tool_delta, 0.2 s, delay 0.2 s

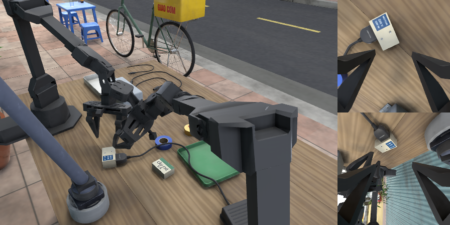R -137 446 576, -66 72 22, -30 2 -95, 66. L -202 514 672, -5 95 -29, -96 3 28, 66. Camera 577, -1 54 84, 100 1 0

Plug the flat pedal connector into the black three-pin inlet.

R489506472500500500500 L504526445500500499500
